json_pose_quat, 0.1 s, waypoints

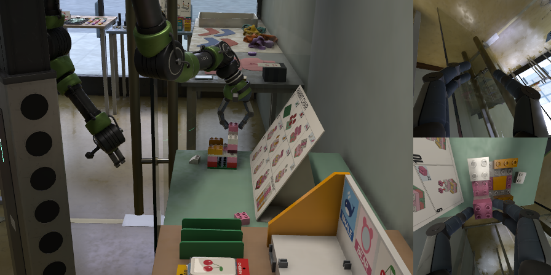R 538 -48 889, -5 3 -100, -78 62 6, 31, tips 0 -23 144, 12 25 146, -12 25 146. L 243 270 724, 43 46 -78, -19 89 42, 41, tips 0 29 145, 12 -28 147, -12 -28 147. Base. Camera -406 -1196 1436, 54 75 -37, 81 -58 2
{"right": {"position": [0.538, -0.048, 0.889], "rotation": [0.017, 0.434, -0.900, -0.023], "gripper": 0.031, "thumb": [0.000, -0.023, 0.144], "index": [0.012, 0.025, 0.146], "middle": [-0.012, 0.025, 0.146]}, "left": {"position": [0.243, 0.270, 0.724], "rotation": [0.236, -0.041, 0.942, 0.233], "gripper": 0.041, "thumb": [0.000, 0.029, 0.145], "index": [0.012, -0.028, 0.147], "middle": [-0.012, -0.028, 0.147]}, "base": [0.000, 0.000, 0.000]}

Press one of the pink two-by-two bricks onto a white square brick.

{"right": {"position": [0.537, -0.050, 0.901], "rotation": [0.014, 0.432, -0.901, -0.022], "gripper": 0.032}, "left": {"rotation": [0.236, -0.041, 0.942, 0.235], "gripper": 0.040, "thumb": [0.000, 0.029, 0.146], "index": [0.012, -0.029, 0.146], "middle": [-0.012, -0.029, 0.146]}}
